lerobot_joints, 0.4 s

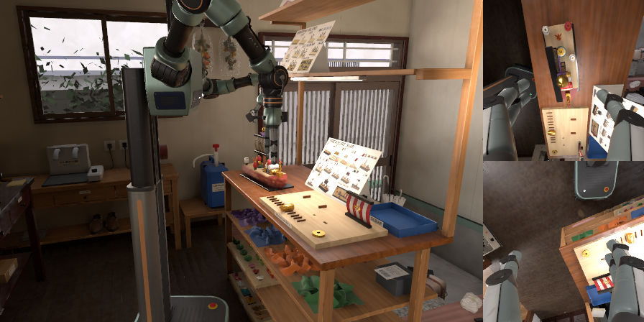R joints -28 137 122 116 -43 -58, 410 -361 363, 0 0 -100, 0 100 0, 126, tips 0 -75 146, 12 74 147, -12 74 147. L joints 11 72 97 74 -103 -158, 431 534 368, 0 0 -100, 97 26 0, 104, tips 0 61 146, 12 -60 147, -12 -60 147. Torso joints 880. Base. Camera 335 -1398 593, -2 97 -24, 100 2 -1
{"right_j1.pos": -28.0, "right_j2.pos": 136.6, "right_j3.pos": 121.8, "right_j4.pos": 116.2, "right_j5.pos": -42.6, "right_j6.pos": -57.7, "right_grip.pos": 100, "right_thumb_x.pos": 0.0, "right_thumb_y.pos": -74.9, "right_thumb_z.pos": 145.6, "right_index_x.pos": 11.5, "right_index_y.pos": 73.6, "right_index_z.pos": 146.7, "right_middle_x.pos": -11.5, "right_middle_y.pos": 73.6, "right_middle_z.pos": 146.7, "left_j1.pos": 10.9, "left_j2.pos": 72.5, "left_j3.pos": 97.3, "left_j4.pos": 73.9, "left_j5.pos": -102.9, "left_j6.pos": -157.9, "left_grip.pos": 82, "left_thumb_x.pos": 0.0, "left_thumb_y.pos": 61.3, "left_thumb_z.pos": 145.9, "left_index_x.pos": 11.5, "left_index_y.pos": -59.7, "left_index_z.pos": 146.9, "left_middle_x.pos": -11.5, "left_middle_y.pos": -59.7, "left_middle_z.pos": 146.9, "t1.pos": 880.1, "forward.pos": 0.0, "left.pos": 0.0, "turn_left.pos": 0.0}

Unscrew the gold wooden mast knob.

{"right_j1.pos": -27.9, "right_j2.pos": 136.5, "right_j3.pos": 121.8, "right_j4.pos": 116.2, "right_j5.pos": -42.6, "right_j6.pos": -57.7, "right_grip.pos": 100, "right_thumb_x.pos": 0.0, "right_thumb_y.pos": -74.9, "right_thumb_z.pos": 145.6, "right_index_x.pos": 11.5, "right_index_y.pos": 73.6, "right_index_z.pos": 146.8, "right_middle_x.pos": -11.5, "right_middle_y.pos": 73.6, "right_middle_z.pos": 146.8, "left_j1.pos": 6.8, "left_j2.pos": 68.5, "left_j3.pos": 95.9, "left_j4.pos": 69.2, "left_j5.pos": -98.9, "left_j6.pos": -159.7, "left_grip.pos": 62, "left_thumb_x.pos": 0.0, "left_thumb_y.pos": 51.5, "left_thumb_z.pos": 146.0, "left_index_x.pos": 11.5, "left_index_y.pos": -41.7, "left_index_z.pos": 146.9, "left_middle_x.pos": -11.5, "left_middle_y.pos": -41.6, "left_middle_z.pos": 146.9, "t1.pos": 880.1, "forward.pos": 0.0, "left.pos": 0.2, "turn_left.pos": 0.0}
